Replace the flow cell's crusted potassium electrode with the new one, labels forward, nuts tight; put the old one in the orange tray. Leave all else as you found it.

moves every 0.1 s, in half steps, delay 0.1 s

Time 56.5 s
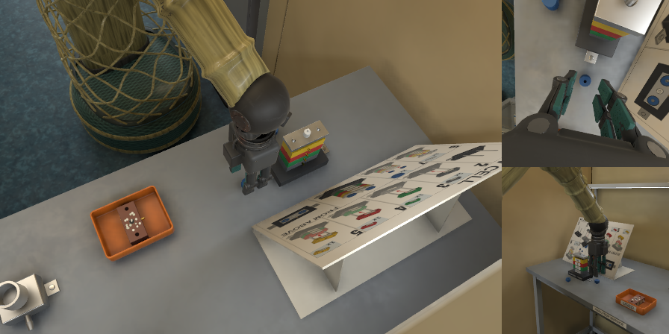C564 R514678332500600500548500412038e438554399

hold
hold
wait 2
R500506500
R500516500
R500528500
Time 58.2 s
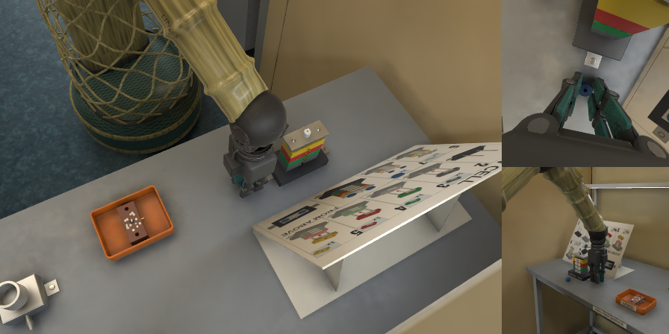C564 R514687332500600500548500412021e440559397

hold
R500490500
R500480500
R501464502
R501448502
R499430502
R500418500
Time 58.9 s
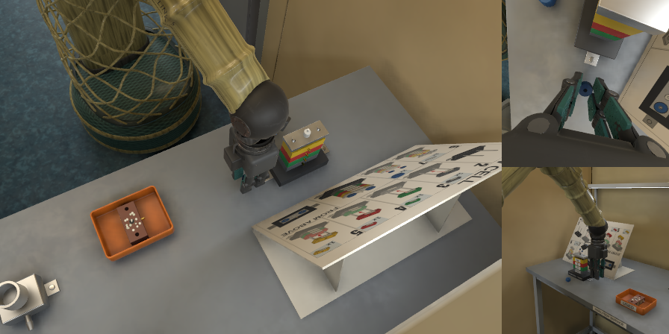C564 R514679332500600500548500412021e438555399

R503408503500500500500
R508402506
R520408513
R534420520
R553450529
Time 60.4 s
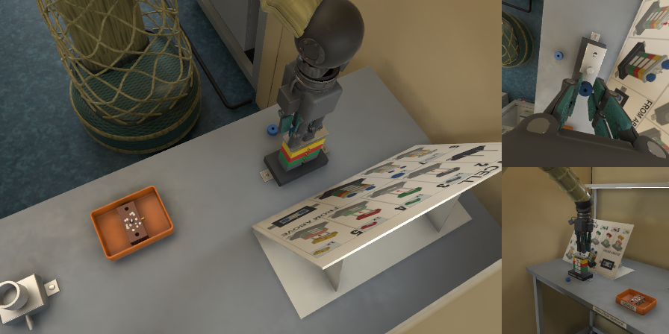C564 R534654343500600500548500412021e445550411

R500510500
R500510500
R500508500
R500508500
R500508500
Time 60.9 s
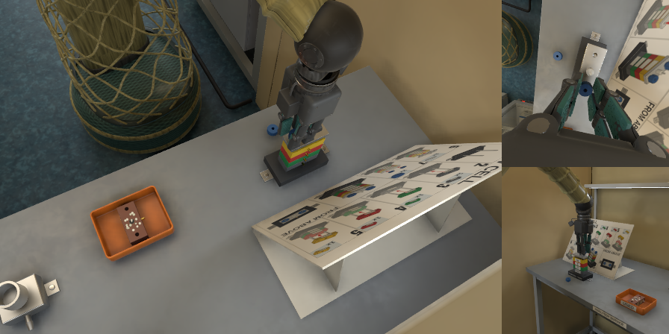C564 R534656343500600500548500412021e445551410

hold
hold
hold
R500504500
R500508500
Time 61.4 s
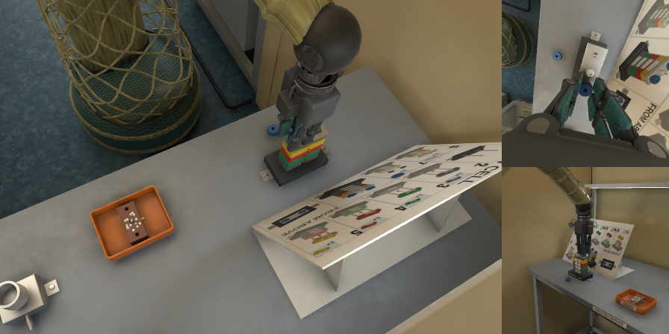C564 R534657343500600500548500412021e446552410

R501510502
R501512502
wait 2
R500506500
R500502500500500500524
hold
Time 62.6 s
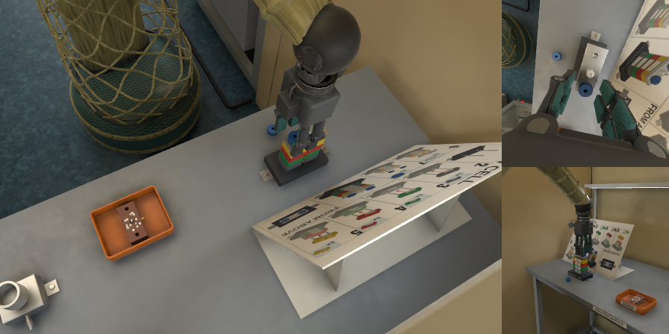C564 R534657343500600500548499412046e446552410

R522512511
R529514515
R524512514
R515508510
R505504505
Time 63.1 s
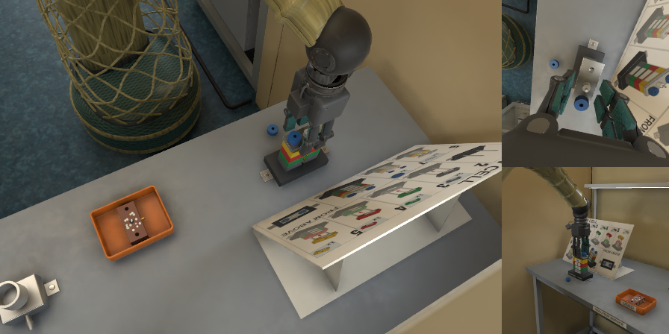C564 R540660346500600500548500412046e449555411

hold
R500500500500500500481
hold
hold
hold
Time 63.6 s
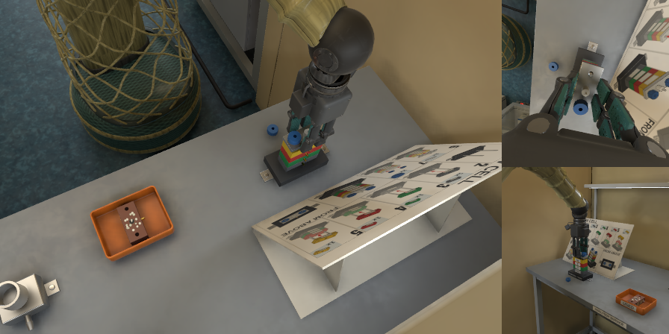C564 R540661347500600499548500412034e450555411

hold
hold
R500498500500500500504
hold
R498500501
R498504501
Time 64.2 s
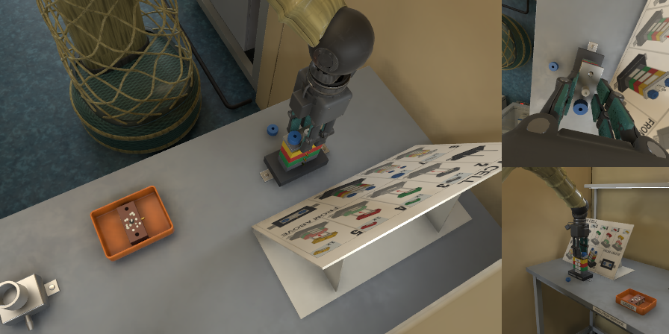C564 R540661346500600500548500412034e450555411

R500504500
R500504500
R501502502
hold
hold
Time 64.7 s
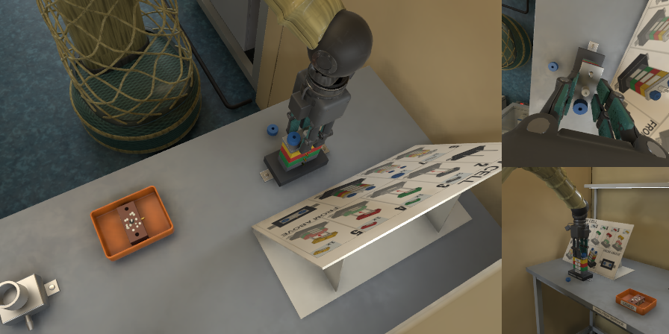C564 R540662347500600500548500412034e450555411

hold
R500502500
R500506500
R500506500
R500504500
R500504500
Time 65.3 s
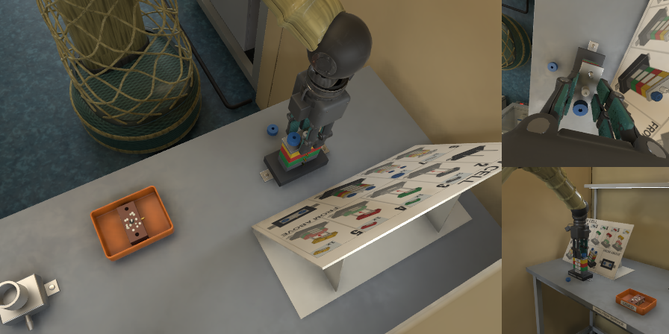C564 R540663347500600499548500412034e450556411

hold
hold
R500504500500500500514
hold
hold
hold
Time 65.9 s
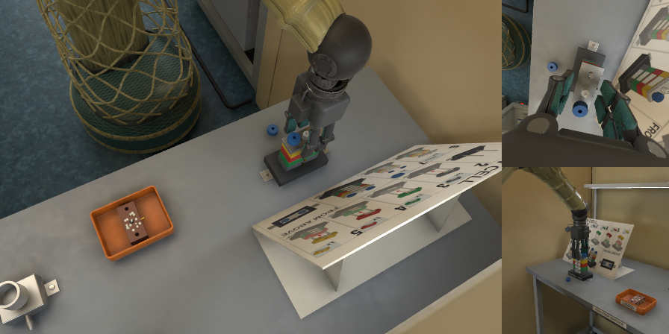C564 R540664346500600499548500412048e451556411

R501492502
R501484502
R500468500
R498450501
R494442508
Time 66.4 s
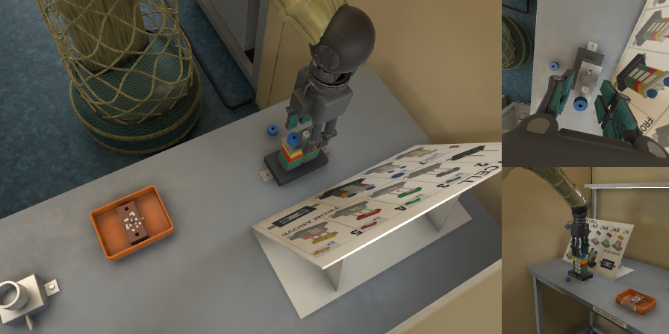C564 R540659346500600499548500412048e450555411

R489444520
R477460537500500500497
R463480555
R459506563502500499495
R463534557
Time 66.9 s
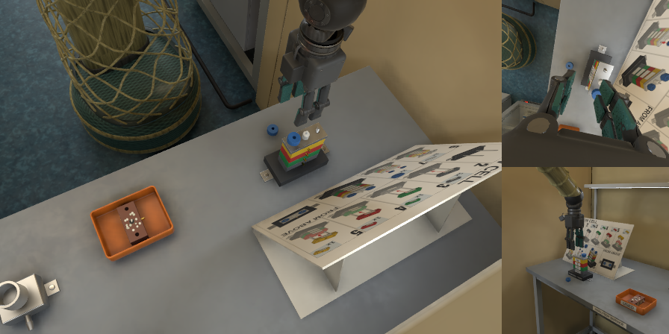C564 R534649356500600499548499412043e444544418

R474564542e503492518
R482588527501500502500
R490598517501500502496
R494594510
R497574503
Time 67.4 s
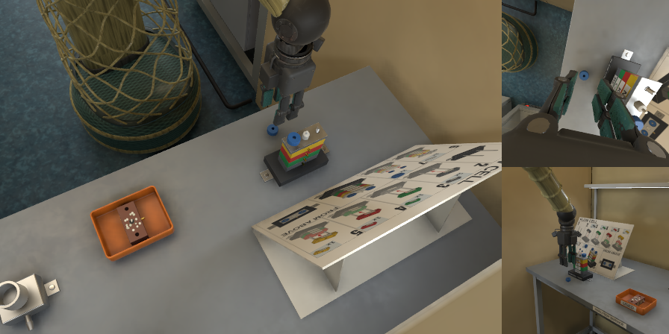C564 R528669365500600500548500412038e444543421

R499548502
R501526502
hold
hold
hold
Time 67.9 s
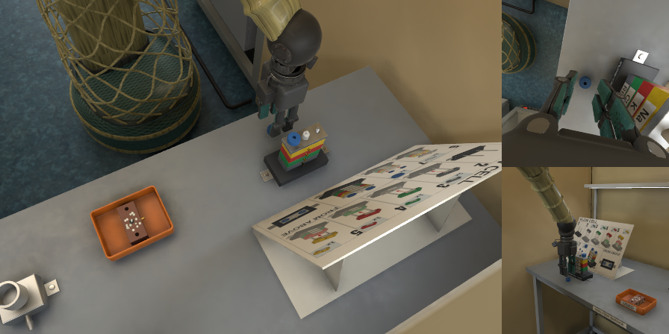C564 R528679365500600500548500412038e448548418

hold
R500506500
R498516501
R498528501
R500534500
R500530500
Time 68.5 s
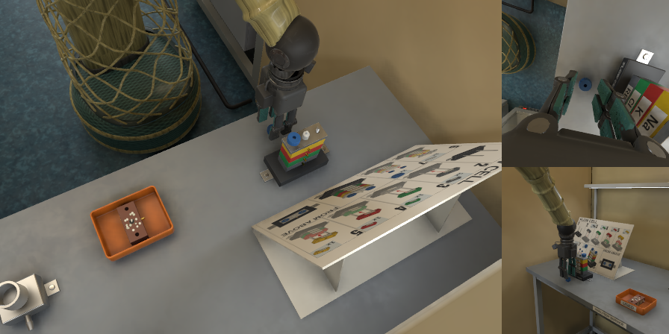C564 R528683365500600500548500412038e449549417

R500520500
R499508502
hold
R500500500
R500500500500500500474
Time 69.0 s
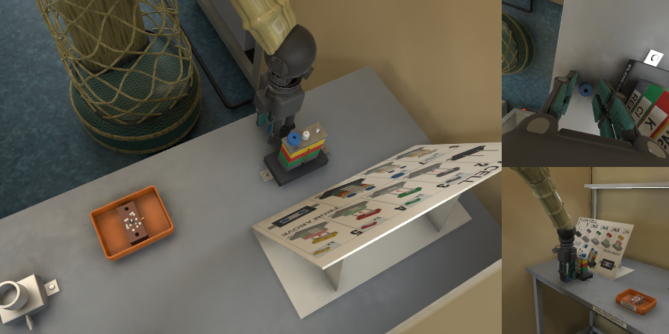C564 R528687365500600500548500412038e450552416

R500500500
hold
hold
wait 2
R500490500
R500480500
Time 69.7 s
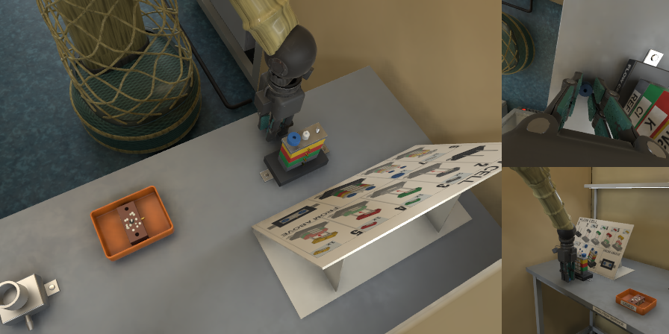C564 R528687365500600500548500412021e450552416

R500464500
R501448502
R501430502
R501418502e477464523
R503406497e478464525
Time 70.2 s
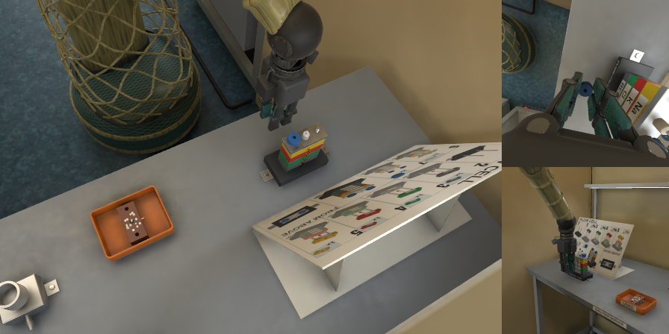C564 R528673365500600500548500412021e446546419

R509402494
R519408485
R533422475
R547450461
R559478451
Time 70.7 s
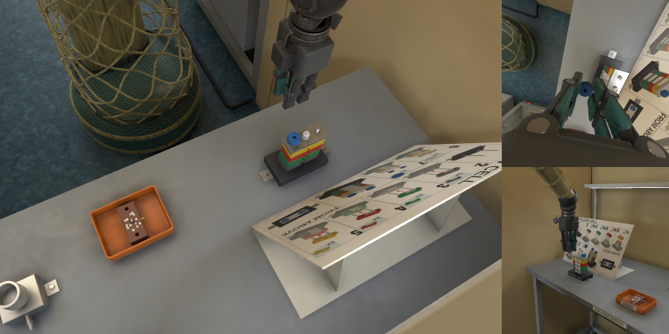C564 R533649361500600500548500412021e442540422

R563506448
R554524455
R536530472
R518528489
R503516497
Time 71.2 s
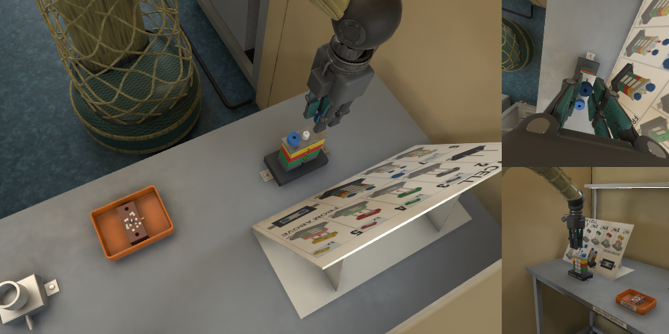C564 R546652350499600500548501412021e452554414

hold
R500500500
hold
hold
hold
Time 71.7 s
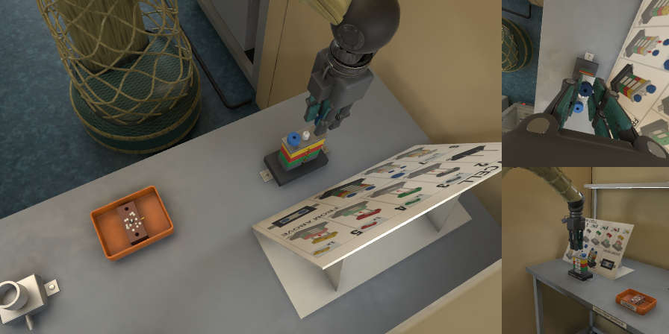C564 R547653350500600500548500412021e452555414

R500506500
R500512500
R500512500
R500508500
R498506501
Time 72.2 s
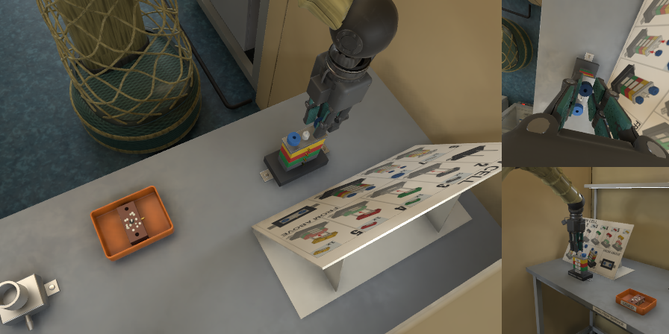C564 R547656350500600500548500412021e453556413

R498506501
R500504500
hold
hold
hold
R500504500
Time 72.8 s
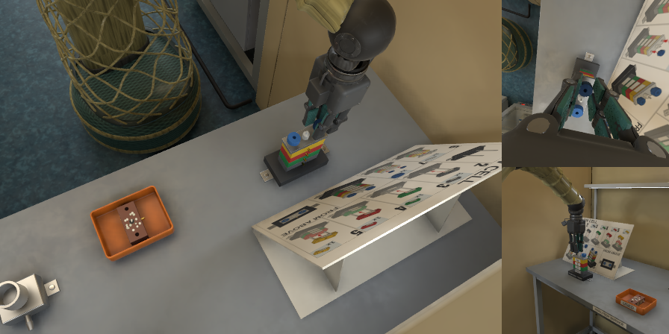C564 R546657350500600500548500412021e453556413

R500508500
R500510500
R500508500
hold
hold
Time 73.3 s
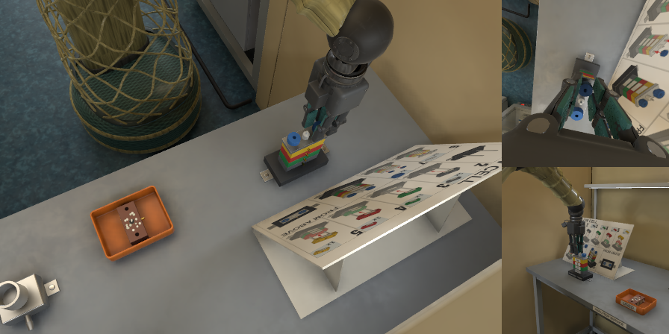C564 R546659350500600500548500412021e453557413

hold
R500502500500500500513
hold
hold
hold
R499498502
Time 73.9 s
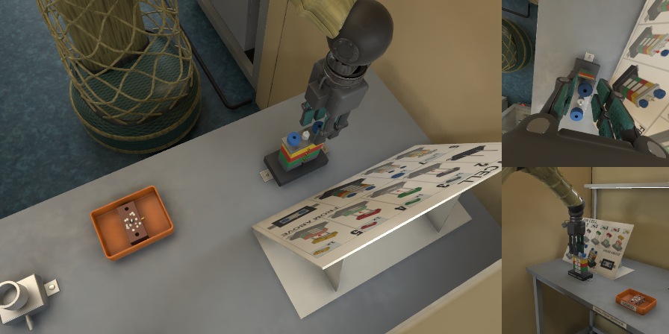C564 R546659350500600500548500412035e453557413

R494498510
R489498513
R471498499
R449498480
R430498471
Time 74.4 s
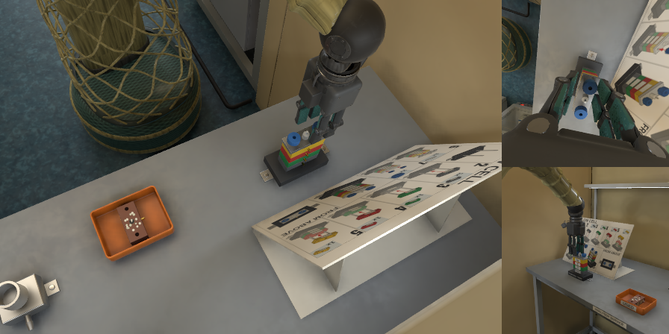C564 R543659350501600499548499412036e451554413

R427496468
R435496474e466478488
R451498478
R479498475
R504498474
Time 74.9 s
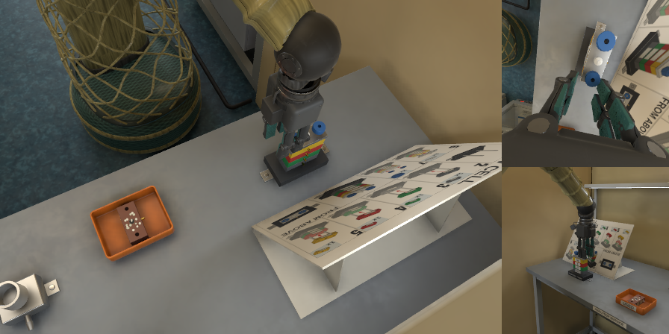C564 R528659341501600500547499412035e442549409

R528498488
R542502512
R559500526
R571500533
R576500536
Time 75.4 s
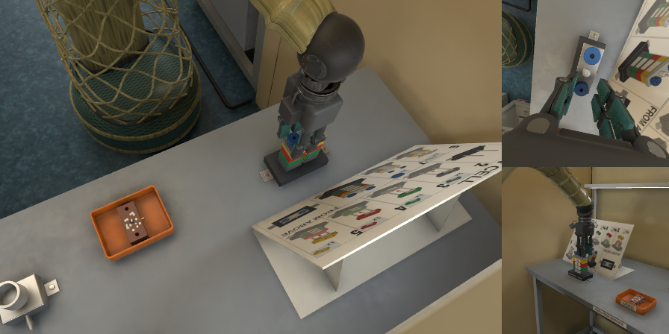C564 R537659343499600501548501412036e447554408

R578500535
R568500530
R550500524
R521500525
R495500528
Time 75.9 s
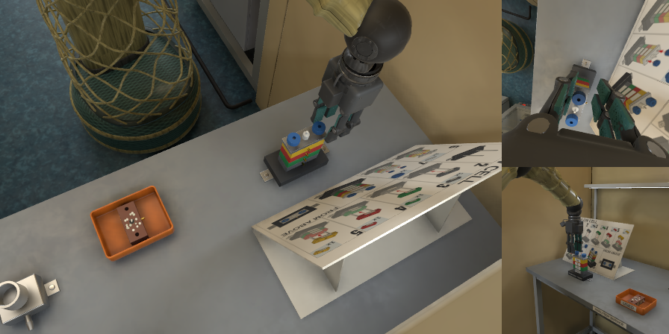C564 R553659352499600501548501412035e457561413

R473500513
R460498490
R440498477
R428498470
R423496467e459472486
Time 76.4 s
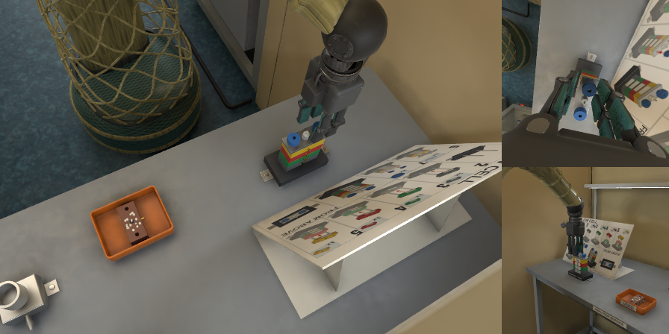C564 R543659350501600499548499412037e452555414

R425496468
R435496472
R449496478
R477496475
R504498474
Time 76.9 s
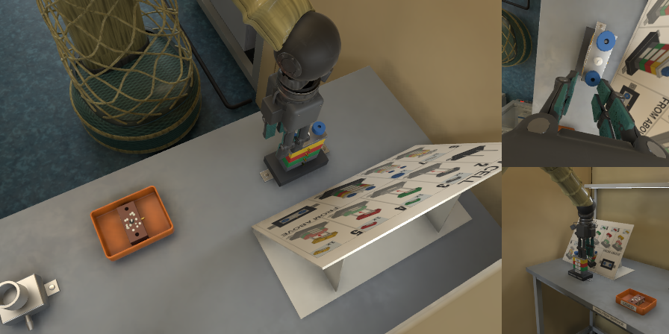C564 R528659341501600500547499412035e442549409

R528500488
R542502510
R559500526
R571500533
R576502536
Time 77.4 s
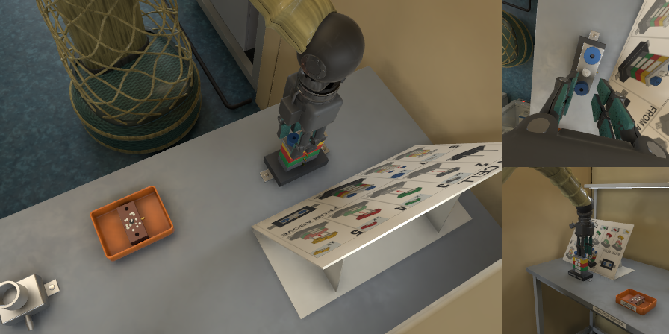C564 R537659343499600501548501412036e447554408

R576502536
R565500528
R550500524
R524500527
R498500530
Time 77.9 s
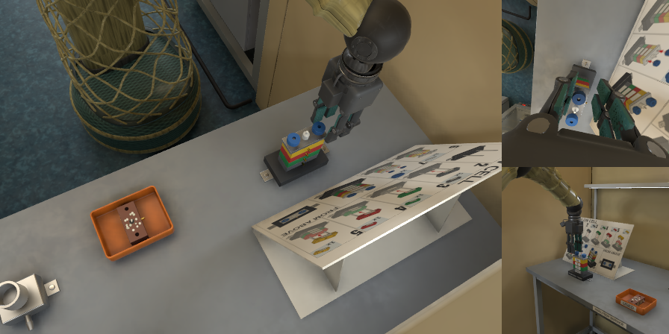C564 R553659352499600501548501412035e457562413

R489498522
R494496510
hold
hold
R481498497
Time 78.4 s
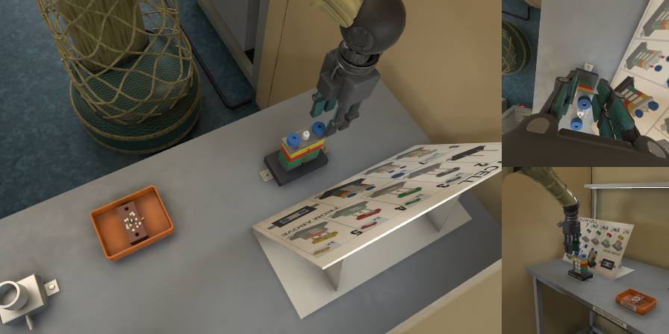C564 R552659355500600499548499412036e456558416

R460498484
R437498473
R428498470
R423498467e461470486
R423498469
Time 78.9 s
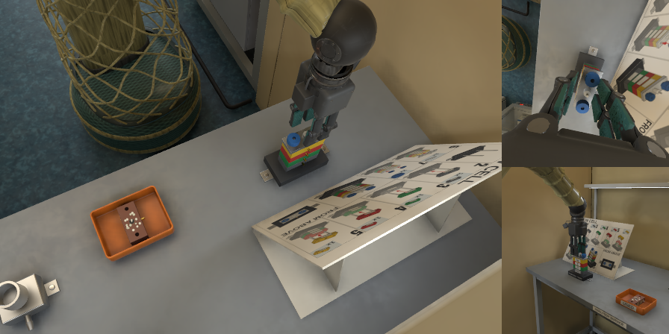C564 R540659348501600499548499412036e449553412

R433496472
R448496476
R475496476
R503498472
R527500487
